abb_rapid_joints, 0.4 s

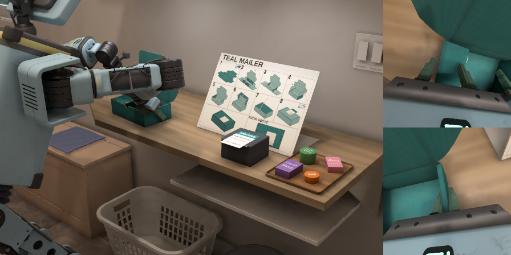R joints 118 28 -111 108 43 -72 99, 577 -113 22, 63 -5 -77, -7 -100 1, 9. L joints 106 26 -81 99 58 -85 69, 580 85 76, 42 -3 -91, -5 -100 1, 55. Torso joints 405. Base. Camera -671 -1470 738, 67 64 -38, 68 -73 -2
T_ROB_R: MoveAbsJ [117.8,27.7,-111.1,107.7,42.7,-71.8,98.7], vmax, fine, tool0;
T_ROB_R: g_MoveTo 8.9;
T_ROB_L: MoveAbsJ [105.5,26.5,-81.1,99.5,57.6,-85.4,68.9], vmax, fine, tool0;
T_ROB_L: g_MoveTo 54.8;
Set_torso [404.5];
Set_base [0.0,0.0,0.0];

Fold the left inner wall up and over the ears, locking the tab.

T_ROB_R: MoveAbsJ [116.3,27.3,-112.7,107.8,37.7,-72.0,101.3], vmax, fine, tool0;
T_ROB_R: g_MoveTo 0.0;
T_ROB_L: MoveAbsJ [101.5,27.6,-85.8,104.3,39.4,-81.2,76.7], vmax, fine, tool0;
T_ROB_L: g_MoveTo 40.8;
Set_base [0.0,0.1,0.0];
